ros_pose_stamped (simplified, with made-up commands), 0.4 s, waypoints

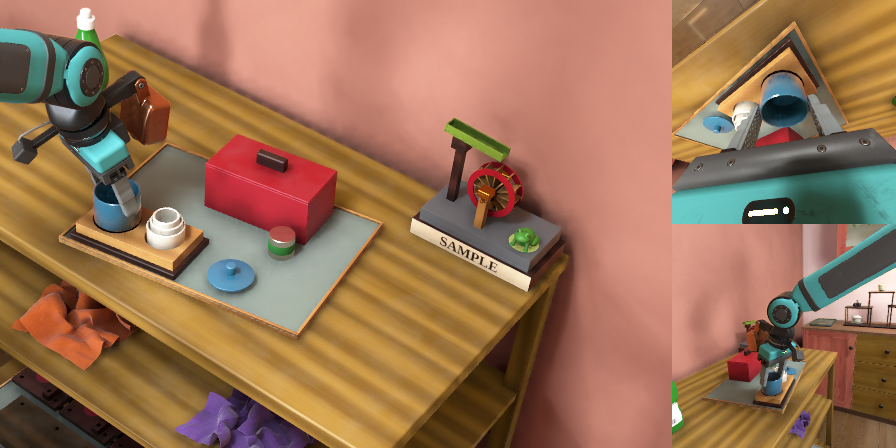R 691 40 81, 29 -8 -95, 28 96 0, 64. Camera -206 -829 1032, 68 39 -62, 56 -83 9
pose: {position: {x: 0.6908, y: 0.0401, z: 0.0808}, orientation: {x: 0.138, y: 0.979, z: -0.020, w: 0.149}}
gripper: {position: 0.0644}

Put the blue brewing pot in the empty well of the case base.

pose: {position: {x: 0.6906, y: 0.0408, z: 0.0660}, orientation: {x: 0.138, y: 0.979, z: -0.020, w: 0.149}}
gripper: {position: 0.0599}
